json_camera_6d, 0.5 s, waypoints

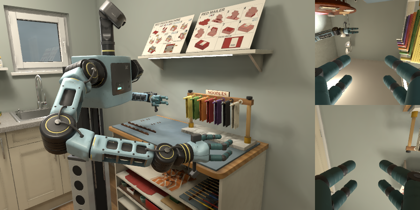R 219 134 700, 92 -10 39, -40 -17 90, 36, tips 18 -26 131, 19 26 131, -19 26 131, -19 -26 131. L 31 -20 1392, 40 16 -90, 91 -14 38, 52, tips 19 34 131, 19 -34 131, -19 -34 131, -19 35 131. Base. Camera 1368, -2 -98 -20
{"right": {"position": [0.219, 0.134, 0.700], "rotation": [0.021, 0.980, 0.200, -0.403, -0.175, 0.899], "gripper": 0.036, "thumb": [0.018, -0.026, 0.131], "index": [0.019, 0.026, 0.131], "middle": [-0.019, 0.026, 0.131], "ring": [-0.019, -0.026, 0.131]}, "left": {"position": [0.031, -0.020, 1.392], "rotation": [0.067, 0.976, 0.207, 0.914, -0.143, 0.379], "gripper": 0.052, "thumb": [0.019, 0.034, 0.131], "index": [0.019, -0.034, 0.131], "middle": [-0.019, -0.034, 0.131], "ring": [-0.019, 0.035, 0.131]}, "base": [0.000, 0.000, 0.000]}

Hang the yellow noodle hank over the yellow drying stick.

{"done": true}
